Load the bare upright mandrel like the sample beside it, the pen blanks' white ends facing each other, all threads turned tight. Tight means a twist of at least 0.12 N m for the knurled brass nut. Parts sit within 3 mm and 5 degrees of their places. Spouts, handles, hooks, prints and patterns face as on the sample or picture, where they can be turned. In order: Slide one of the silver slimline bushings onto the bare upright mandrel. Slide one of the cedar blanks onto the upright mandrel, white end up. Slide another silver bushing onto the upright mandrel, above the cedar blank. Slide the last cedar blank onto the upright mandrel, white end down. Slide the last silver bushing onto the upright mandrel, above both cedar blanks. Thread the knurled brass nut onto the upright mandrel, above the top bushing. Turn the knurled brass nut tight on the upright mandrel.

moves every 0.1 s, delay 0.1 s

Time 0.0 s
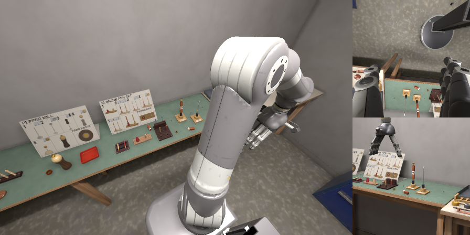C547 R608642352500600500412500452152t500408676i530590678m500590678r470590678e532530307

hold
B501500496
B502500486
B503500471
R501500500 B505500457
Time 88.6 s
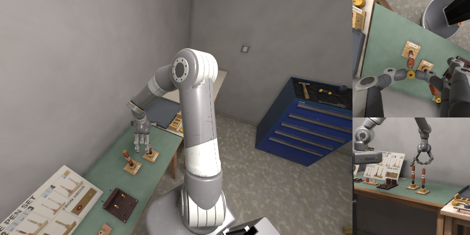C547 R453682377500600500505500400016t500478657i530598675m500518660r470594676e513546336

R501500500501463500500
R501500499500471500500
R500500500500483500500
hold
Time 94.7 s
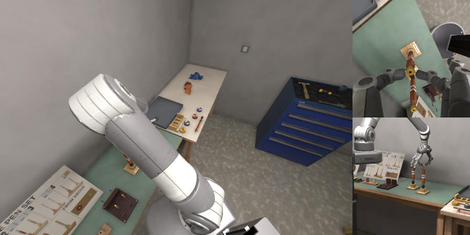C547 R453683377500600500559500419023t500474658i530598675m500521660r470595676e466547305

R501500501499448500500i500520487r500517490
R500500500499447500500i500515489r500516490
R500500501500447500500i500510492r500514490
R500500501500447500500i500508493r500511492
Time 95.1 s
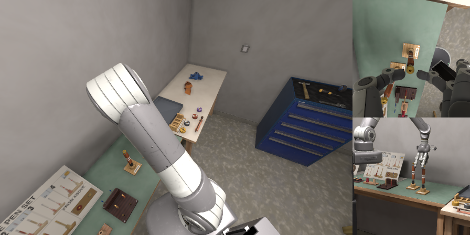C547 R453683377500600500599500485025t500474658i530618663m500523660r470616664e474544310

R500500501500447500500r500506495
R500500501500447501500
R500500500499447500500
R500499500500447500500r500501499
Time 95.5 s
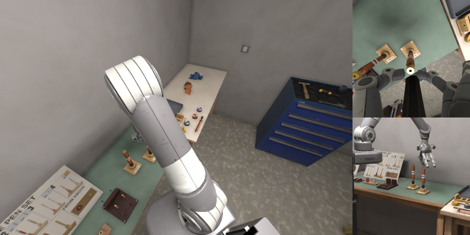C547 R453683377500600500578500563026t500474658i530624657m500523660r470624658e481542315

R499499500500447500500
R500500500500448500500
R500500500499448500500
R499500500499447500500r500502498
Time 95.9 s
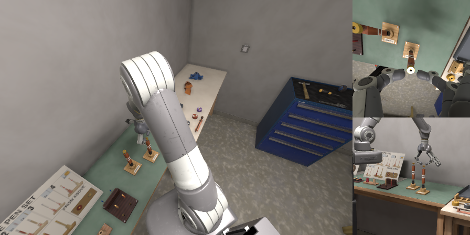C547 R453683377500600500508500600026t500474658i530624657m500523660r470623659e487541319

R499500500500447500500
R499500500500447500500
R500500499500447500500
R500500500500447500500
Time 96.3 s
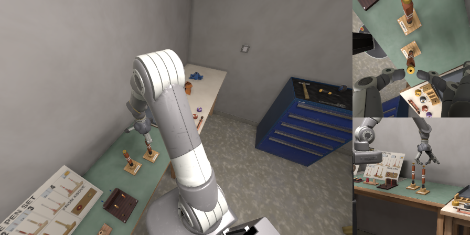C547 R452683377500600500432500573026t500474658i530624657m500523660r470623659e493541323

R500500500499448500500
R500500499499447500500
R500500499500447500500
R500500499500447500500r500503497
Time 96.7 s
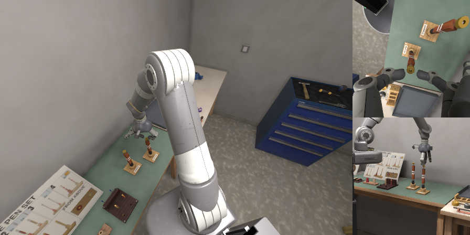C547 R452683377500600500400500500026t500474658i530624657m500523660r470623659e499542327

R501500499500448500500
R501500500500447500500
R501500499500447500500
R500500499500447500500
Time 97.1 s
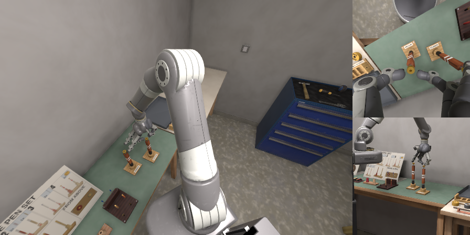C547 R452683377500600500432500427026t500474658i530624657m500523660r470622659e505543331

R500500500500448500500
R501500500500448500500
R501500500499447500500
R501502500500449500500
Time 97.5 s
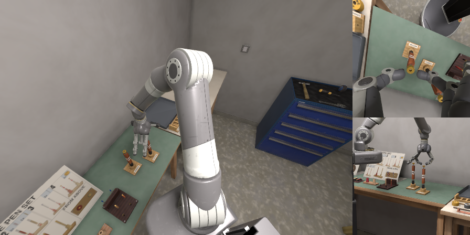C547 R453683376500600500517500401026t500474658i530624657m500523660r470622659e511546335

R501507501500462500500
R500512500500475500500
R499511500500484500500
R500508500500490500500
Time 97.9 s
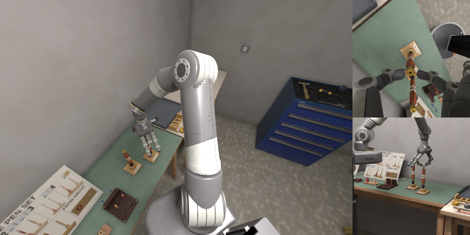C547 R453686377500600500556500417026t500474658i530624657m500523660r470622659e514549339

R501504500
hold
hold
R500500500500500500500
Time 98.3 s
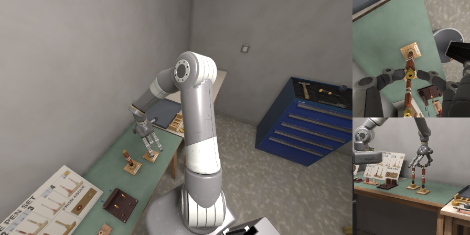C547 R453688377500600500561500421026t500474658i530624657m500523660r470622659e514550340

hold
Rt500504500m500496500r500502498
R500500500500503500500t500505500m500495500
R500500500500507500500t500505500
R500500500500514500500t500499500m500495500
R500500499500522500500m500495500
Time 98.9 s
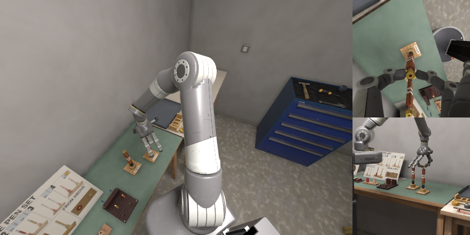C547 R453688377500600500555500416018t500477658i530624657m500519660r470621660e513549340

R500500499500535500500t500501499i500499501m500496498
R499500500500546500500t500507496i500494505m500491494r500499500
R499500500500551500500t500512494i500493506m500485490r500496503
R499499500500552500500t500512494i500492506m500484491r500493506
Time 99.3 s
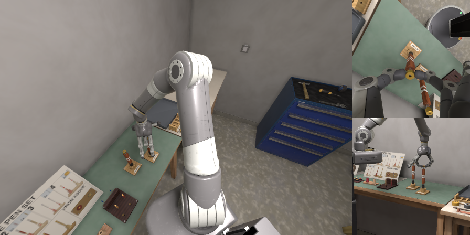C547 R453688377500600500499500400016t500477657i530622659m500516659r470619662e508547336

R499499500500552500500t500512495i500492506m500483492r500494505
R499499501500552500500i500492506r500495503
R499499501500551500500i500492505r500496503
R499499501500551500500i500492505m500483491r500497502
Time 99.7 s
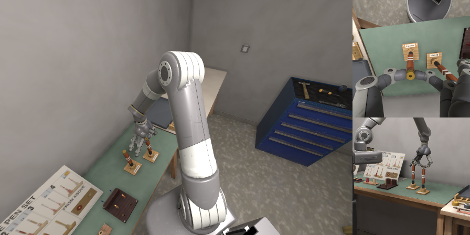C547 R452688377500600500427500431014t500479657i530612667m500516659r470609670e501545333

R500499501500552500500i500492505
R500500501500552499500i500492505
R500500501500552499500i500492505
R500499501500552500500i500492504r500499500
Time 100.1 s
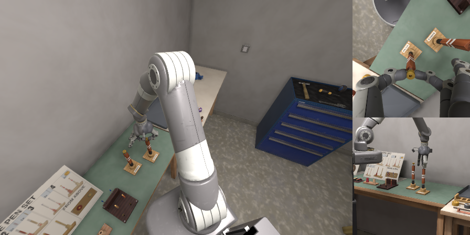C547 R452688377500600500400500504014t500479657i530603672m500516659r470608670e495544328

R501499501500551500500
R501500501500551500500r500498501
R501500501500552500500t500511494i500497501m500482490r500495503
R501499501500552500500r500494503
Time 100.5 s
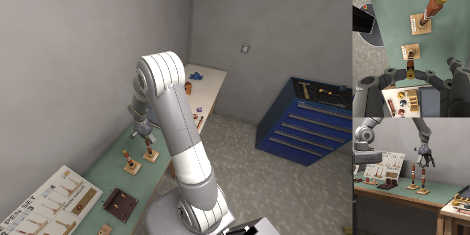C547 R452688377500600500433500575014t500479658i530596675m500516660r470606671e489544324

R502499500500552500500
R502500500500552500500
R502500500500552500500r500496502
R502499500500551500500
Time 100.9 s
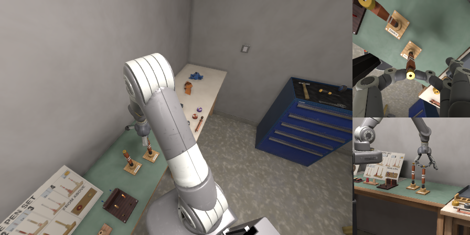C547 R453688377500600500508500600014t500479657i530595676m500516659r470600674e482544320

R502499499500551500500
R502500499500551500500
R501500499500552500500
R501499499500552500500
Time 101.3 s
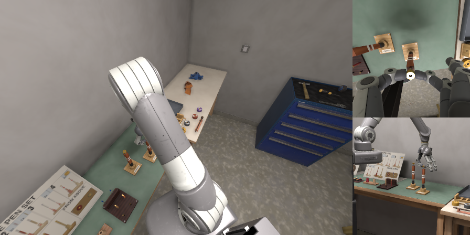C547 R453688377500600500577500564014t500479658i530595676m500516659r470597676e475545315

R501500498500552500500
R501500498500552500500e487504490
R501499498500552500500
R500499498500552500500
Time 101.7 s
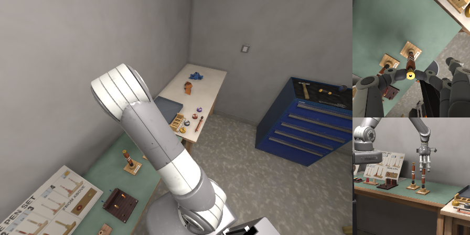C547 R453688377500600500599500489014t500479658i530595676m500516659r470597676e468547311

R500500498500551500500
R500500499500551500500
R500499499500552500500
R499499499501550500500
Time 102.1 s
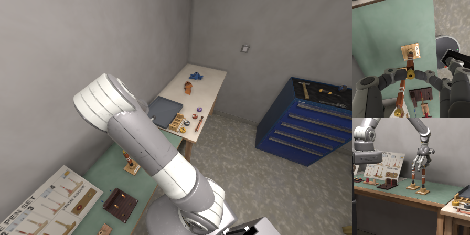C547 R453688377500600499562500421014t500479658i530595676m500516659r470597676e460552305

R499500499501541500500
R499499499500530500500
R500499500500516500500
hold
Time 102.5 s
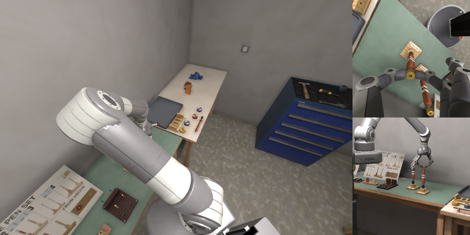C547 R453688377500600500510500400014t500479658i530595676m500516659r470597676e454555301

hold
hold
hold
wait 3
R500498500500498500500t500506497m500491495r500499500
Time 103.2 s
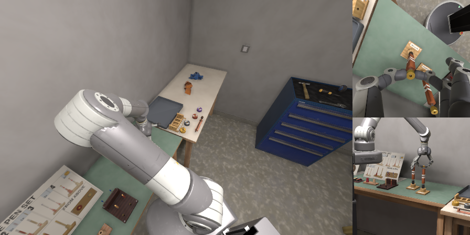C547 R453688377500600500509500400014t500479658i530595676m500516659r470597676e454555301

R500498500500496500500t500500499m500499500r500499500
R500496500500492500500t500498500m500501500r500501500
R500492499500487500500t500497500m500502500r500501500
R500488499500484500500t500496500m500503499
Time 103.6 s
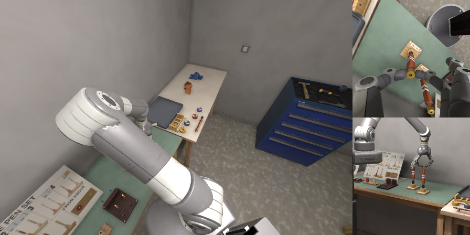C547 R453686377500600500521500402018t500477658i530595676m500518660r470598676e456553301

R501487500500480500500t500496500m500503499
R501491501500467500500t500498500i500512494m500504500r500511494
R501497501500455500500i500517491m500503500r500519488
R501500501500450500500t500501500i500517491r500520487
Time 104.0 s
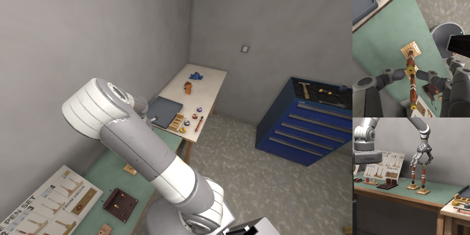C547 R453683377500600500565500424025t500474658i530603672m500522660r470606671e463548303

R500500500500449500500i500516489r500517488
R500500500500449500500i500514489m500501500r500511491
R500500501500449500500i500511491
R500500501500449500500i500507494r500504497
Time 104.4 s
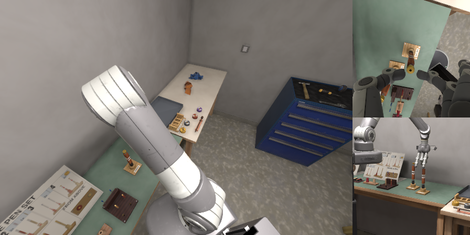C547 R453683377500600500600500493025t500475658i530621660m500523660r470622659e471544309

R501500501500449500500i500504497
R500499500500450500500
R500499500500450500500
R500500500499449500500
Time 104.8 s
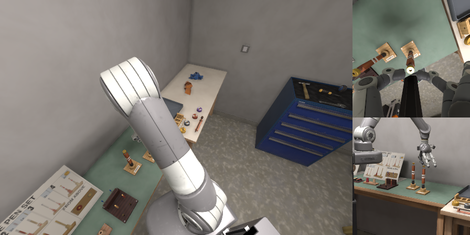C547 R453683377500600500575500566025t500475658i530625657m500523660r470625657e478542313

R500500501499449500500
R499500501500449500500
R499500500500449500500
R499500499500450500500
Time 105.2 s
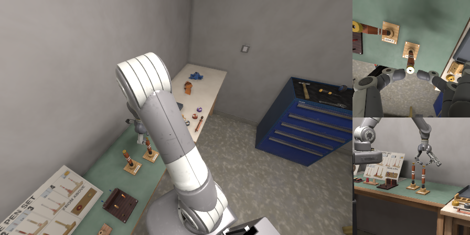C547 R453683377500600500506500600025t500475658i530625657m500523660r470625657e484542317

R500500500500450500500
R500500500499449500500
R500500500499449500500
R500500500500449500500
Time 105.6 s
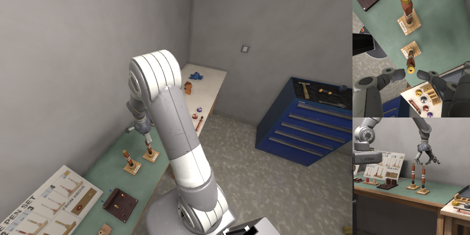C547 R452683377500600500433500575025t500475658i530625657m500523660r470625657e490541321

R499500499500449500500
R500500499500450500500
R500500499500450500500
R500500499500449500500
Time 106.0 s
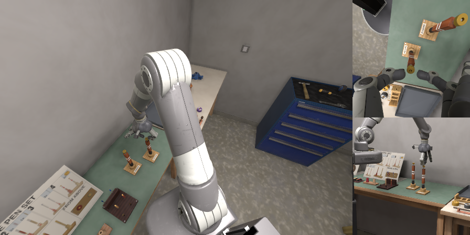C547 R452683377500600500400500506025t500475658i530625657m500523660r470625657e496542325

R500500499499449500500
R501500499499449500500
R501500500500449500500
R501500500500449500500
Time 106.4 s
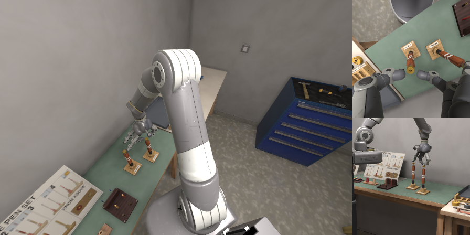C547 R452683377500600500426500433025t500475658i530625657m500523660r470625657e502543329

R501500499500450500500
R500500500500450500500
R500500500500449500500
R501500500500449500500
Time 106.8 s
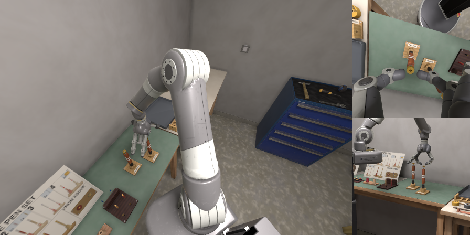C547 R452683377500600500495500400025t500475658i530625657m500523660r470625657e508544333

R501501500500452500500
R501507500500463500500
R500512500500476500500
R499512500500485500500
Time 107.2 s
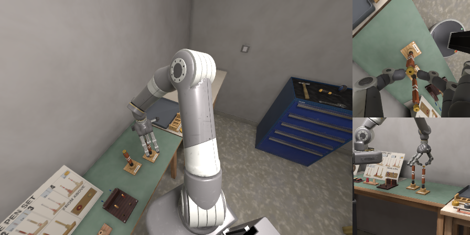C547 R453685376500600500551500414025t500475658i530625657m500523660r470625657e511547337

R500508501500490500500
R501503500500495500500
hold
R500500500
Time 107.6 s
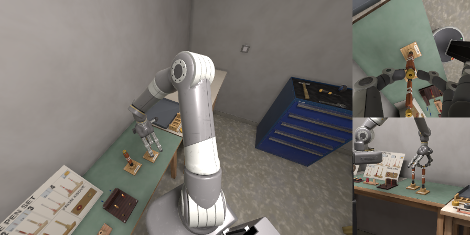C547 R453688377500600500559500419025t500475658i530625657m500523660r470625657e512549339

hold
hold
hold
R500500500500503500500t500505500m500495500
R500500500500507500500
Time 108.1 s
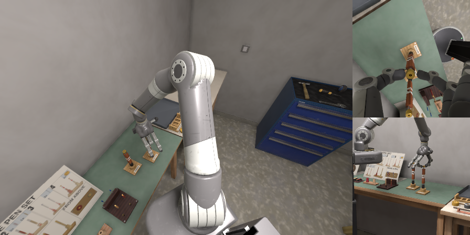C547 R453688377500600500557500418024t500475658i530625657m500523660r470625657e511549339

R500500500500513500500
R500500499500522500500t500498500m500495500
R500500498500535500500t500499500m500499500
R500500499500546500500t500504498i500497503m500493497r500497502
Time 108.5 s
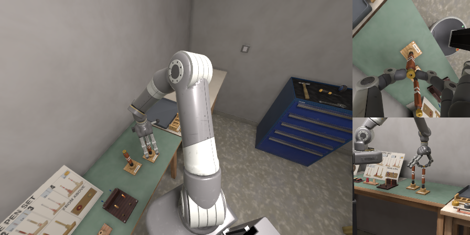C547 R453688377500600500525500403019t500476658i530625657m500518660r470625657e509548337

R499500500500551500500t500510495i500493506m500488493r500493506
R499500500500552500500t500512494i500493506m500483490r500493506
R499500500500552500500i500492506r500492506
R499499500500551500500t500512495i500492506m500483491r500492506
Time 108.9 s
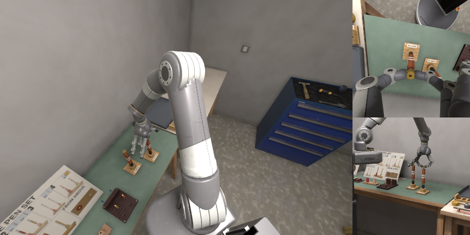C547 R452688377500600500448500414014t500478657i530618663m500516659r470617663e502546333

R500499500500551500500i500492506r500492506
R500499501500552500500i500492505r500492505
R500499501500552500500i500492505r500492505
R500499501501552500500t500511494i500492505r500492505
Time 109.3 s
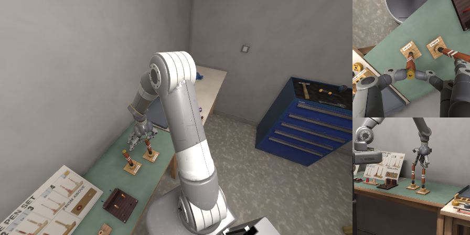C547 R452688377500600500403500477014t500479658i530608670m500516659r470607670e496544329

R500500501501552500500i500492505m500482491r500492505
R500500501500552500500i500492504r500492504
R500499501500552500500
R501499501500551500500
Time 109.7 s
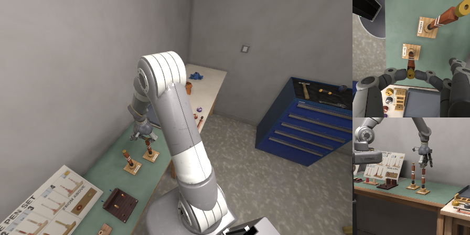C547 R452688377500600500416500554014t500479658i530599675m500516659r470598675e490544325

R501500501500551500500i500496501r500497501
R501500501500552500500
R501500500500552500500
R501500500500552500500
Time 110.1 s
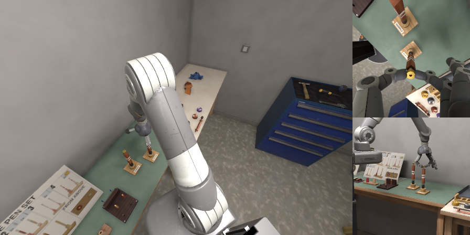C547 R452688377500600500480500598014t500479658i530595676m500516659r470596676e484544321

R501500500499552500500
R501500500500551500500
R502500500500551500500
R502499500500552500500
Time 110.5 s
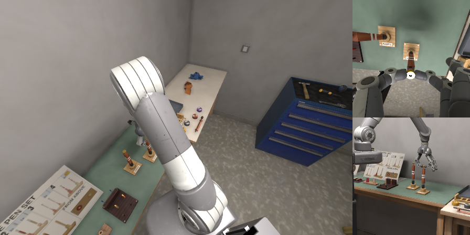C547 R453688377500600500557500582014t500479658i530595676m500516659r470596676e477545317

R501500499500552500500
R501500499500551500500
R501500499500551500500
R501500499500552500500
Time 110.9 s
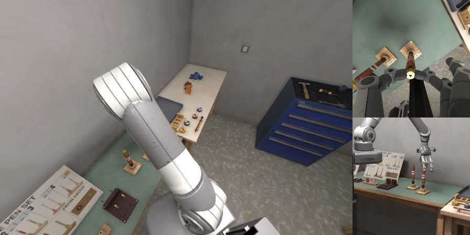C547 R453688377500600500599500517014t500479658i530595676m500516659r470596676e470547311

R501500499500552500500
R501500499500552500500
R500500499500551500500
R500500499500551500500
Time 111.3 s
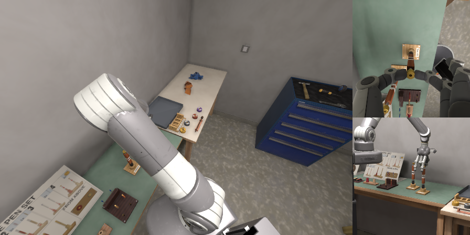C547 R453688377500600500581500441014t500479658i530595676m500516659r470596676e461551306

R500500499500552500500
R500500499500550500500
R500499499500541500500
R500500499500529500500
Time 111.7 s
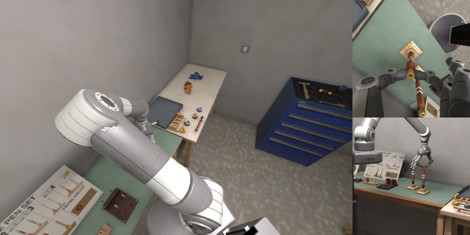C547 R453688377500600500520500402014t500479658i530595676m500516659r470596676e452556300

R500500499500516500500
hold
hold
R500499500501497500500t500509496m500487493
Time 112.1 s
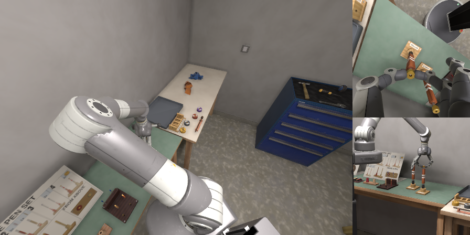C547 R453688377500600500505500400014t500479658i530595676m500516659r470596676e450558299

R500499500501495500500t500503499m500495498
R500496499500491500500t500499500m500501500
R500493500500487500500t500498500m500502500
R500489500500484500500t500497499m500503499
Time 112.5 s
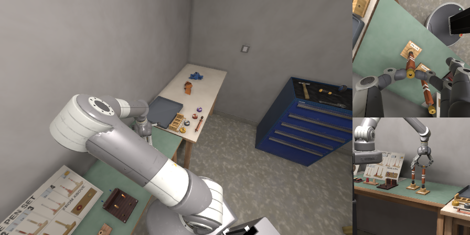C547 R453687377500600500518500402018t500477659i530595676m500518660r470596676e453556299

R501486499500480500500t500496499m500503499
R501491500500467500500t500498500i500510495m500504500r500510495
R501497501500455500500t500499500i500520489r500517491
R501500501500450500500i500518490m500503500r500517490
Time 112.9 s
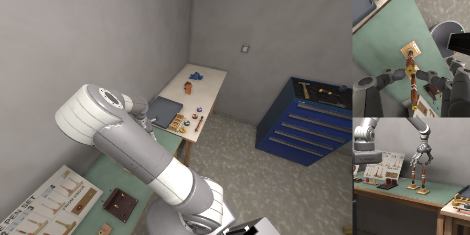C547 R453683377500600500563500422024t500474658i530603672m500522660r470603672e460550302

R501500501500449500500i500519488m500502500r500516489
R500499500500449500500i500512491r500514490
R500499501500449500500i500510492r500511491
R500500501500449500500
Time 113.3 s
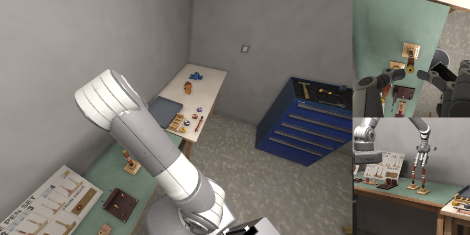C547 R453683377500600500600500490026t500474658i530620661m500523660r470621660e468546307

R500500501500449500500i500503497r500503497
R500500501500449500500i500503497
R500500500500450500500i500505496
R500500500500449500500i500505496
